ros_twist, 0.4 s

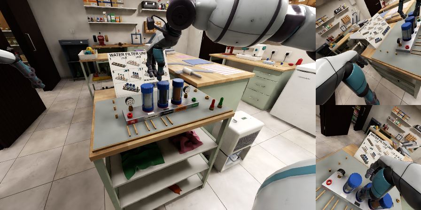R 649 -404 223, 1 1 -100, 97 -24 0, 34, tips 21 31 153, 34 85 155, 10 85 155. L 796 49 226, 0 -1 -100, -65 76 -1, 119, tips 21 14 152, 30 -130 154, 6 -130 154. Camera 245 -59 390, 64 -56 -52, -66 -75 0

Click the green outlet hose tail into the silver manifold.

right_twist: {linear: {x: -0.125, y: -0.196, z: -0.004}, angular: {x: -0.01, y: -0.02, z: 0.06}}
right_gripper: {position: 0.034}
right_thumb: {thumb_x: 0.000, thumb_y: 0.000, thumb_z: 0.000}
right_index: {index_x: 0.000, index_y: 0.000, index_z: 0.000}
right_middle: {middle_x: 0.000, middle_y: 0.000, middle_z: 0.000}
left_twist: {linear: {x: 0.000, y: 0.001, z: 0.000}, angular: {x: 0.00, y: 0.00, z: 0.00}}
left_gripper: {position: 0.119}
left_thumb: {thumb_x: 0.000, thumb_y: 0.000, thumb_z: 0.000}
left_index: {index_x: 0.000, index_y: 0.000, index_z: 0.000}
left_middle: {middle_x: 0.000, middle_y: 0.000, middle_z: 0.000}
